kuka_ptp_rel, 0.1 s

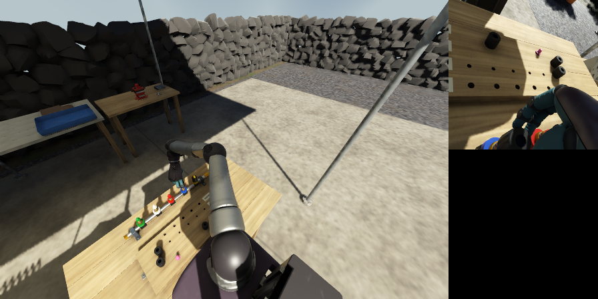R joints 36 84 56 50 -37 97 -139, 567 -115 110, -1 -1 -100, -79 62 0, 26, tips 15 24 124, 24 65 125, 6 65 125, -10 42 56, -22 42 51. Torso joints 847. Base. Camera 1 92 887, 51 -53 -68, -72 -69 0

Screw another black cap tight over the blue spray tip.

PTP_REL {A1 -0.05, A2 0.12, A3 -0.05, A4 -0.08, A5 -0.03, A6 -0.06, A7 -0.05}
GRIP(11.1)
